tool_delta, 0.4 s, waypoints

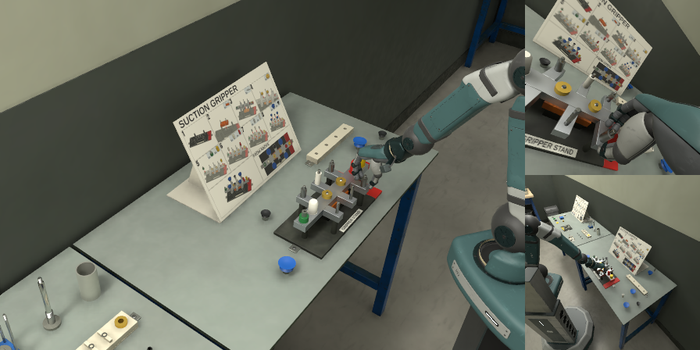R 326 984 1241, -4 100 3, -58 -5 82, 30, tips 15 24 124, 24 69 126, 6 69 125. Base. Camera 1906, 3 62 78, 100 -5 0

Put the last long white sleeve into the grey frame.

R477517453500499506512t500494500i500506500m500506500 B500500500
